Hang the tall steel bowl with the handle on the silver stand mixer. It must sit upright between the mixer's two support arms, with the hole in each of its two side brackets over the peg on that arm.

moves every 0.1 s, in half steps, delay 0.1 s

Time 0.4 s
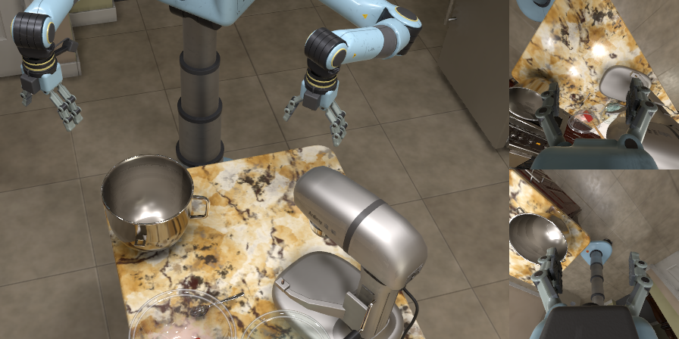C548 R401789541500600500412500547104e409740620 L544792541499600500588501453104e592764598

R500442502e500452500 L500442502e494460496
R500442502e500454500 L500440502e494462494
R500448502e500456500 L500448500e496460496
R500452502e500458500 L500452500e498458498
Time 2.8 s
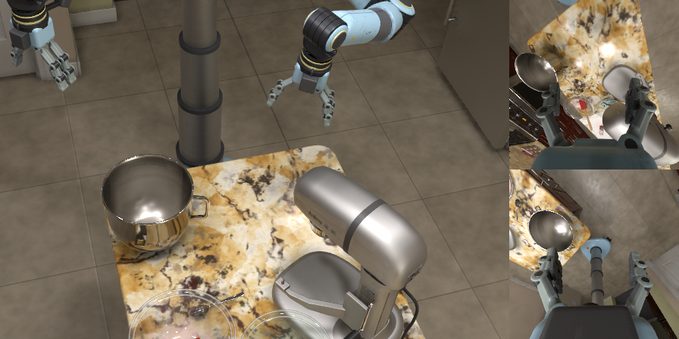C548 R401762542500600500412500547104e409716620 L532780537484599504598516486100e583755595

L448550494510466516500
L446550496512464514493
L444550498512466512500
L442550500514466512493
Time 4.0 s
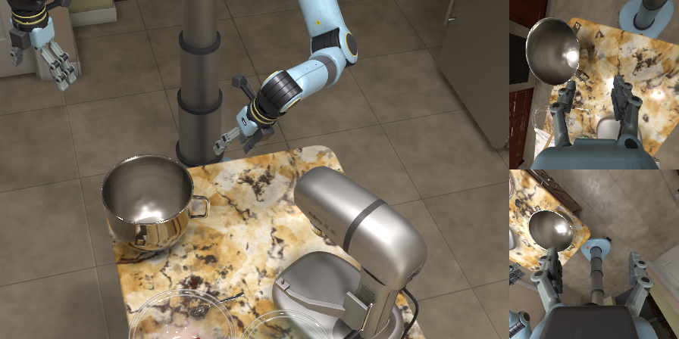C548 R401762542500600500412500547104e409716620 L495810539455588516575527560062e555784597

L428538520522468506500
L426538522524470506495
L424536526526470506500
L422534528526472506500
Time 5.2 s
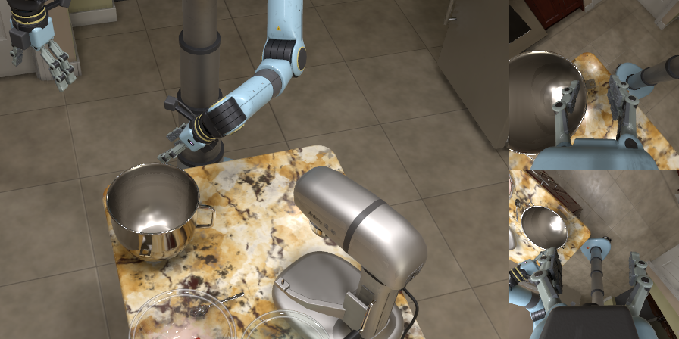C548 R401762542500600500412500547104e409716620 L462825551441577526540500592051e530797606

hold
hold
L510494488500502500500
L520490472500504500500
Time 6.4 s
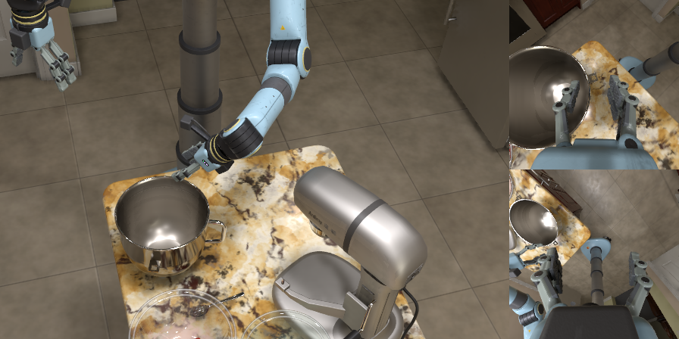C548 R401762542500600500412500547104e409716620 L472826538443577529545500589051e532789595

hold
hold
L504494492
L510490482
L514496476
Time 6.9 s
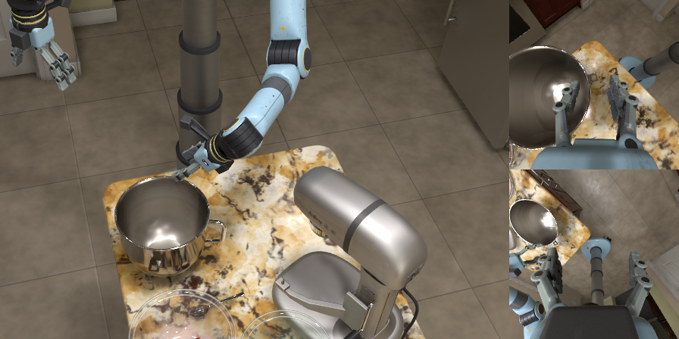C548 R401762542500600500412500547104e409715620 L472825537443577529545500589051e532788594

L514506478
Re500508502 L510508488
L504502496
hold
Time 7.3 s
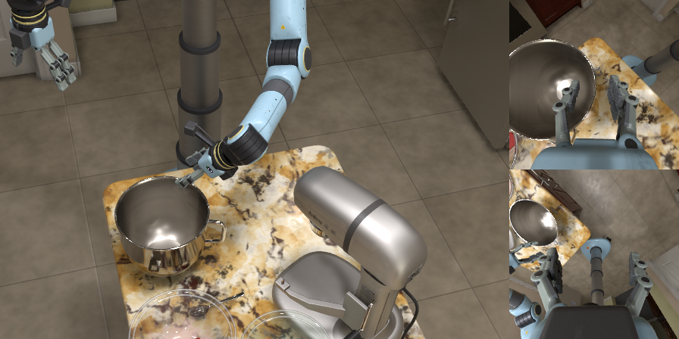C548 R401762542500600500412500547104e409716620 L474826533443576529545500589051e532787592

hold
hold
L492510504500498500500
L484522508500494500500
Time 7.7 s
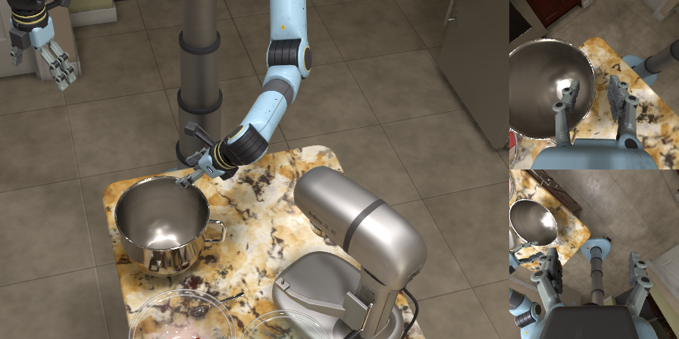C548 R401762542500600500412500547104e409715620 L474826533443577529545500589051e531787592

Re502508502 L482540512500494500500
L486552508500494500500
L492560506
L498558502
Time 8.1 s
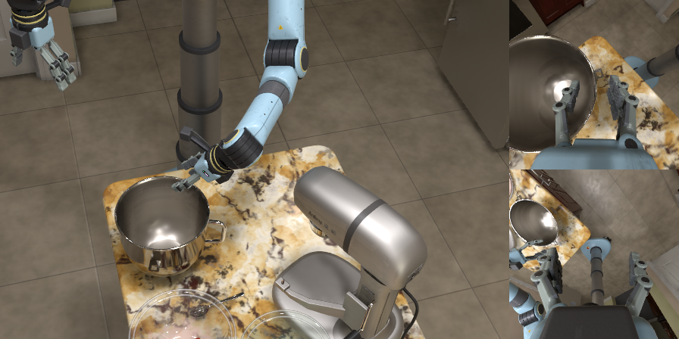C548 R401762542500600500412500547104e409716620 L471835535442577527542500591051e529789595

L500546500
L500534500
L500518502
hold
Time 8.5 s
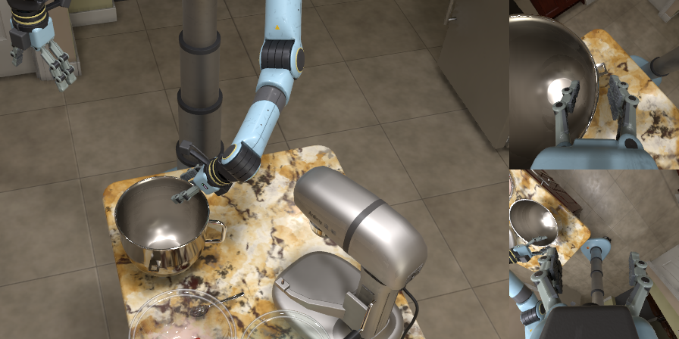C548 R401762542500600500412500547104e409715620 L471844535441576527542500591051e527789595

hold
L502498500500500500460
L502500500500500500460
L500498500500500500460
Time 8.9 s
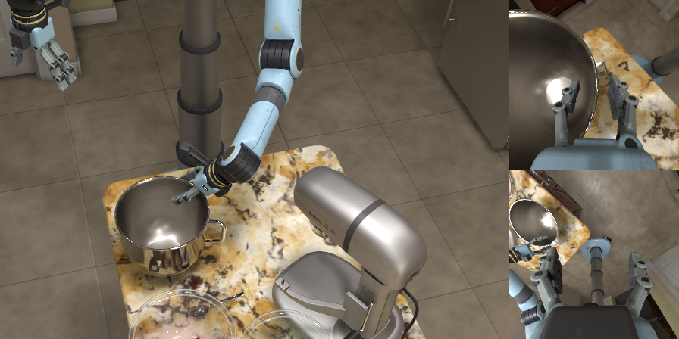C548 R401762542500600500412500547104e409715620 L471844535442577527542500591046e527789595

L500498502500500500460
L500498502
hold
hold
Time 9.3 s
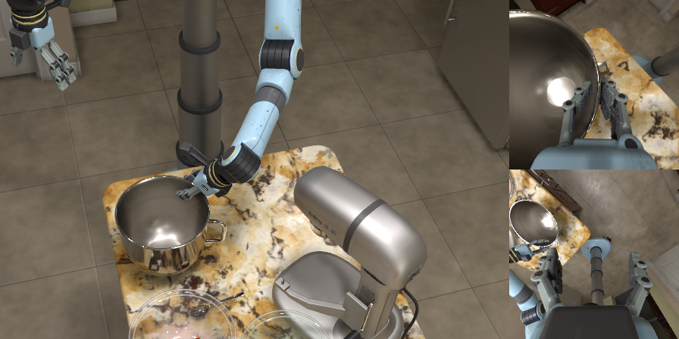C548 R401762542500600500412500547104e409715620 L471844535442577527541500591006e527789595

hold
hold
hold
L498490502496500502500
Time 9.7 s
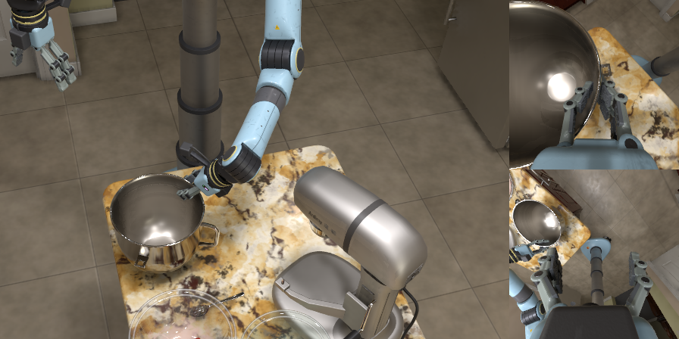C548 R401762542500600500412500547104e409715620 L471844535442577527541500591004e527789595

L498480502494500502500
L498462500490502506500
L500446500488502508500
L500436498482500512500
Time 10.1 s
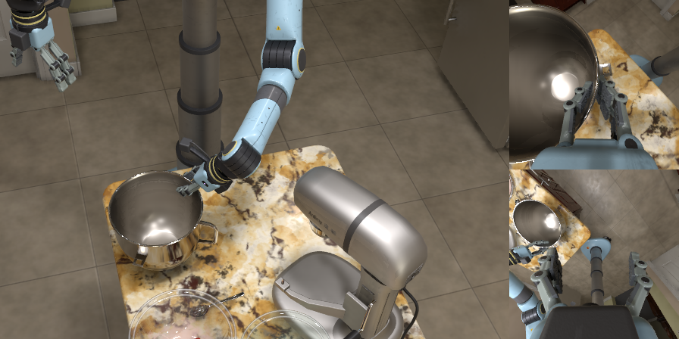C548 R401762542500600500412500547104e409715620 L471838535441577524541503591004e530790597

Re498510500 L500438502482500512500
L500448502486502510500
L500462502490502508500
L500480502
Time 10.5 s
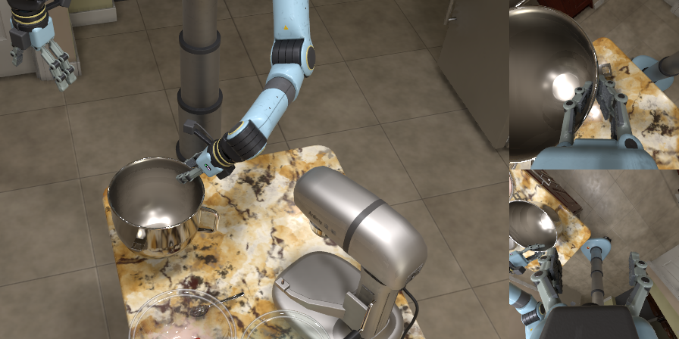C548 R401762542500600500412500547104e409716620 L471829535437576519541512590004e535791599

L500490500
hold
L500494500494500504500
L500494502492500504500
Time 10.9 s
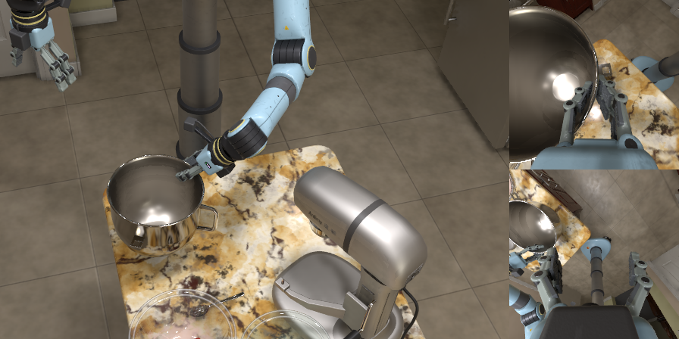C548 R401762542500600500412500547104e409716620 L471828535437575519541512590004e535791599

L500494502492500504500
hold
hold
L502494500494500504500
hold
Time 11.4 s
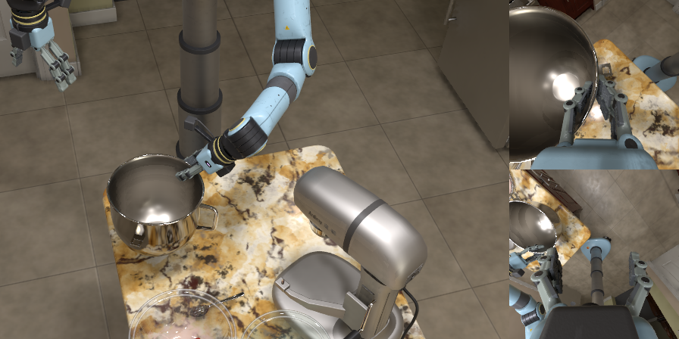C548 R401762542500600500412500547104e409715620 L471828535437575517541514590004e536791599

L504496496494502502500
L508498488496508502500
L514498476496516500500
L522498466494522498500
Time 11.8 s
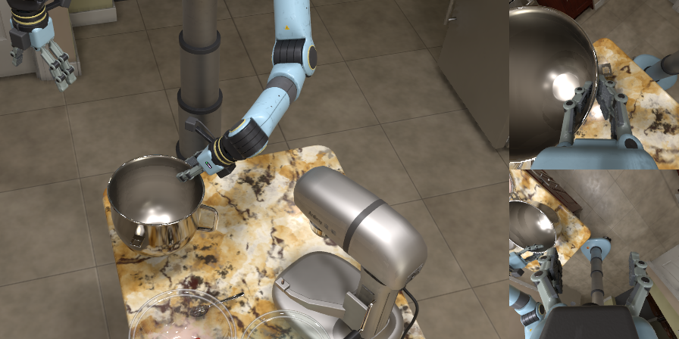C548 R401762542500600500412500547104e409715620 L472829533437575520545514588004e534789596

L528496464492530496500
L532494468492534498500
L534490476492536500500
L534488482492536500500
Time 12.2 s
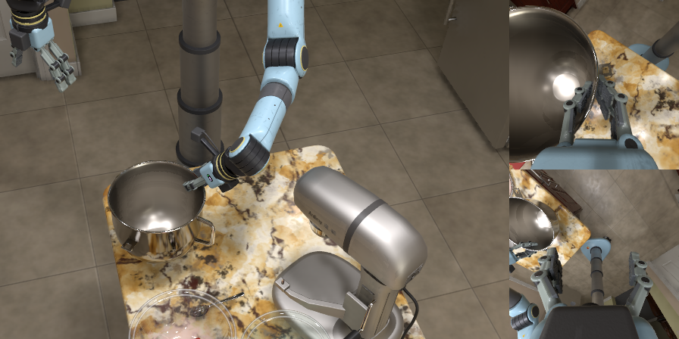C548 R401762541500600500412500547104e409715620 L477829527446577533564512576004e527779584

L534490488490538500500
L534492492490538500500
L536494496488538502500
L538494498488538502500
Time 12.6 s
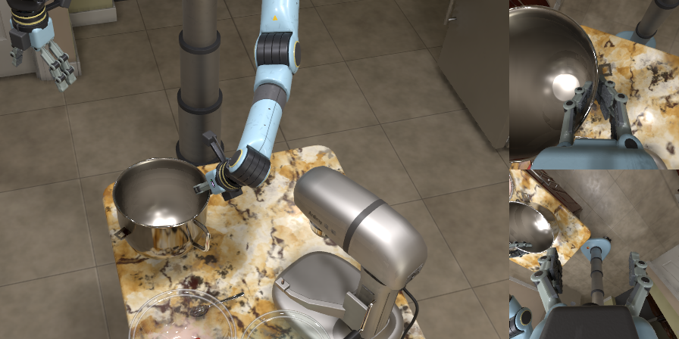C548 R401762542500600500412500547104e409716620 L484828525459580543582513556004e522770578

L538496498488538502500
L538498498490538500500
L538500498490538500500
L538500498490538500500
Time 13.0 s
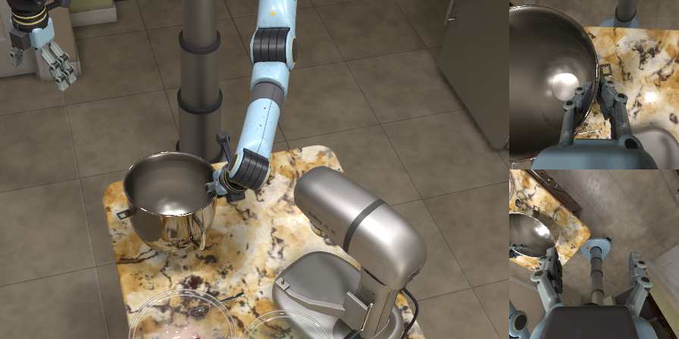C548 R401762542500600500412500547104e409715620 L492829525473584548594513530004e520765575

L538498498490538502500
L536496498492536502500
L536496498494536500500
L534496498496538500500
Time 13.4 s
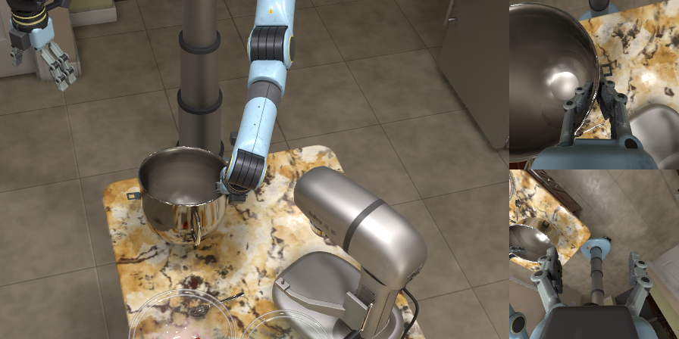C548 R401762542500600500412500547104e409715620 L500829524489587548599511503004e519764574

L532494496496538500500
L532492494496538502500
L530492494498538500500
L530492494500538500500
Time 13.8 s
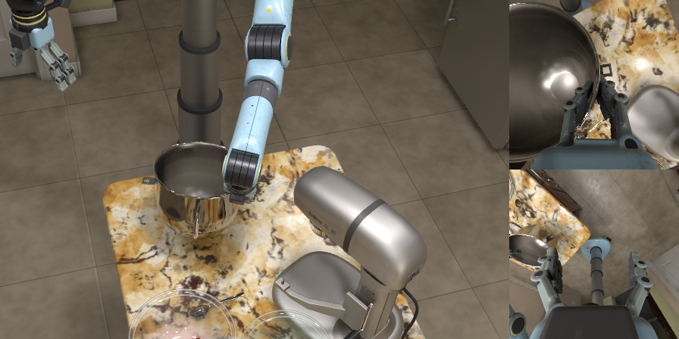C548 R401762542500600500412500547104e409715620 L507829523505589546597507476004e517763574

L526490494500538500500
L524488492500538500500
L522488492502538498500
L520488490504538498500
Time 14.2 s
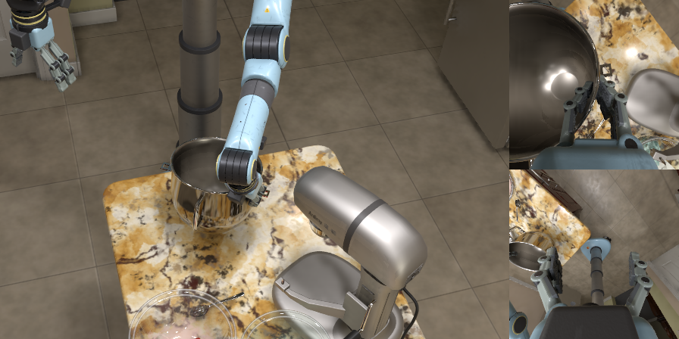C548 R401762542500600500412500547104e409715620 L512829521521589541587503450004e516764575

L518488490504536498500
L514488488504536498500
L512486488506538498500
L510486488506538498500
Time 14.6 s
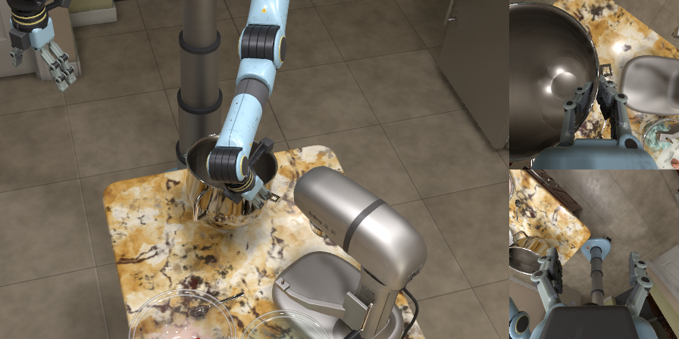C548 R401762542500600500412500547104e409715620 L516828518535587535570500429004e513765575

L506486488506538498500
L504488488506536496500
L500490486508538496500
L498488484508538496500
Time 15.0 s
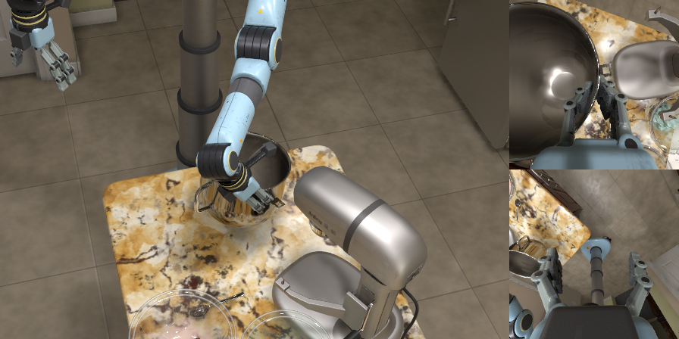C548 R401762542500600500412500547104e409715620 L517826515547585525548499412004e511767577

L494490486508538496500
L492490488508536496500
L488492488506538496500
L486492486506538496500
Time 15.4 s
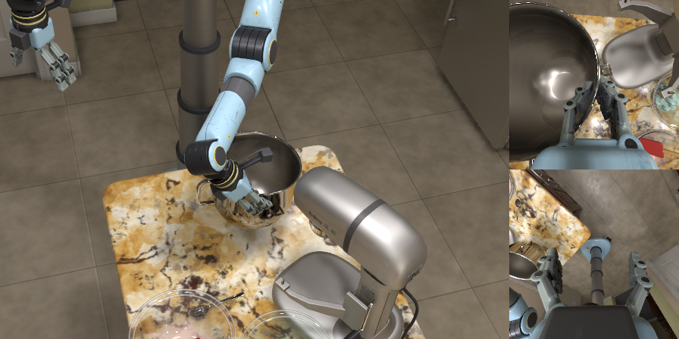C548 R401762542500600500412500547104e409715620 L516825511556582513523499403004e509771580

L482496488508538496500
L480496488508538496500
L478496492506538496500
L476498494506538496500
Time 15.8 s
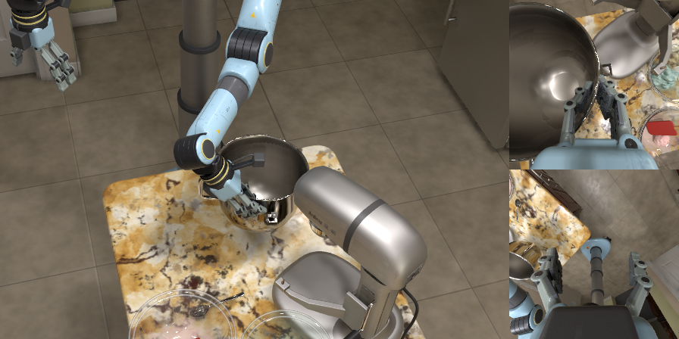C548 R401762542500600500412500547104e409715620 L513826508559581498495500400004e507776584

L476500496506538494500
L474502496506538494500
L474502500506538496500
L474502504506538496500
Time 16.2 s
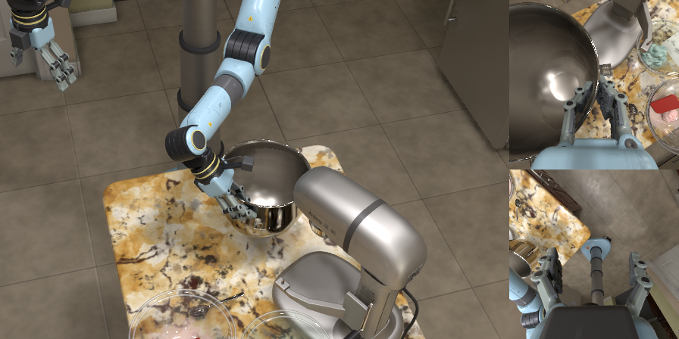C548 R401762542500600500412500547104e409715620 L508827506558579482468501405004e506782591

L474502508506538494500
L474502510506538494500
L476498512504538494500
L476498514504538494500
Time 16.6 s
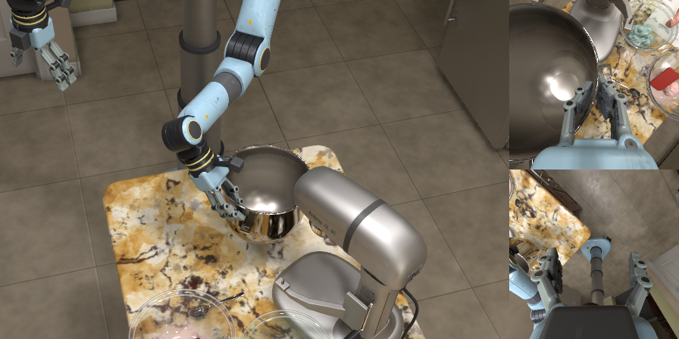C548 R401762542500600500412500547104e409715620 L503828507552579467444503417004e507789599

L480498514504538492500
L488496510502538490500
L508494494502534490500
L528492476502528490500
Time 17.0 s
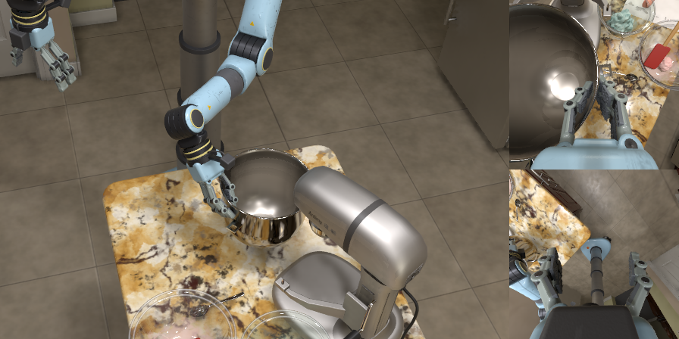C548 R401762542500600500412500547104e409715620 L499828508543577453423504436004e511795606

L546490456502516492500
L554492448
L556492444
L552490450
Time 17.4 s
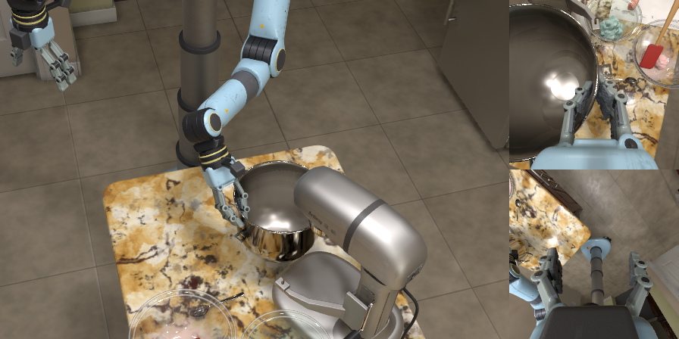C548 R402762541500600500412500547104e409715620 L508828499539577449417505444004e519792600

L534490470
L514490492
hold
hold
